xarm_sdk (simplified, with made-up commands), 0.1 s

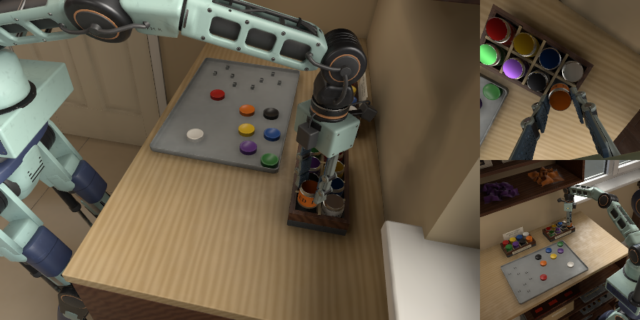R 713 -79 102, 1 -1 -100, 64 -76 1, 42. Base. Camera 613 -589 637, -7 72 -69, 99 12 3
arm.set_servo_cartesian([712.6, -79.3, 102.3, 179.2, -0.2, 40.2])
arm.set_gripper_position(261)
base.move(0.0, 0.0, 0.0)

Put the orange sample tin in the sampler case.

arm.set_servo_cartesian([712.6, -78.3, 97.3, 179.3, -0.2, 40.2])
arm.set_gripper_position(204)
base.move(0.1, 0.0, 0.0)
